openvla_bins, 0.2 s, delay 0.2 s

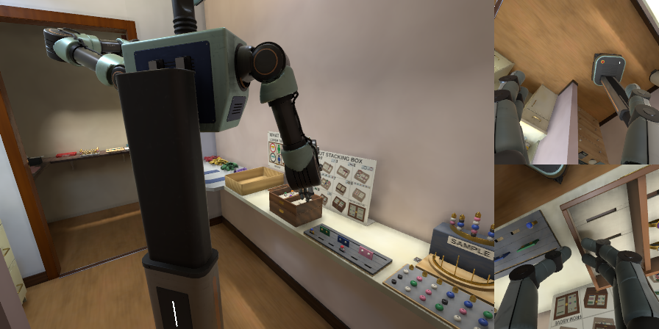R 270 151 1048, 5 96 29, -19 -27 94, 12, tips 0 -16 145, 12 14 147, -12 14 147. L -526 -331 1153, 5 96 26, 95 4 -31, 126, tips 0 75 145, 12 -74 147, -12 -74 147. Base. Camera 569, -5 -96 -26

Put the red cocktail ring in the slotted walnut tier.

137 138 104 127 75 114 25 128 128 128 128 128 128 128 128 128 128 128 128 128 128 128 255 128 128 128 128 128 128 128 128 128 128 128 128
